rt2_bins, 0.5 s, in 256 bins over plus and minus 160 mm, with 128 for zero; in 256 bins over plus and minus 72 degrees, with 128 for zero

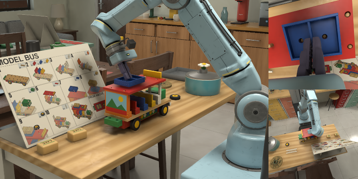R 487 77 183, -53 -1 -85, -2 100 1, 3. Camera -273 1010 485, 59 -76 -28, -79 -62 0

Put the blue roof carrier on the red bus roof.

0 128 128 120 128 128 128 255
